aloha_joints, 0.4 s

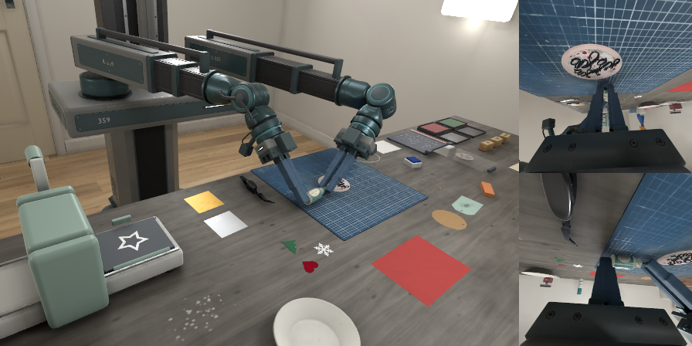R joints -19 57 62 -9 -45 13, 708 33 782, 70 13 -70, -18 98 1, 0. L joints 11 127 105 45 -91 -91, 698 120 781, 11 -70 -70, 99 15 0, 8. Torso joints 460. Camera 1104 -416 1154, -68 56 -48, 60 80 9
[0.186, 0.127, 0.105, 0.788, -1.592, -1.593, 0.09, -0.337, 0.057, 0.062, -0.154, -0.788, 0.226, 0.00, 0.460]

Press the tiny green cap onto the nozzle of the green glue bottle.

[0.182, 0.127, 0.105, 0.788, -1.590, -1.591, 0.07, -0.337, 0.057, 0.062, -0.160, -0.789, 0.230, 0.00, 0.460]
